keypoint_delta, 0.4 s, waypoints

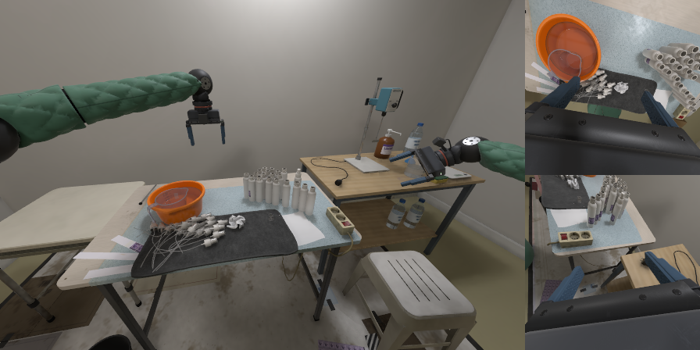R 548 316 632, -77 55 33, 4 -47 88, 110. L -220 209 689, 0 100 0, 98 0 17, 110. Camera 541, 0 47 89, 100 0 0

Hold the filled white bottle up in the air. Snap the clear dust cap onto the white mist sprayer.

R475512522468461498502487506 L500500500501500500501500500
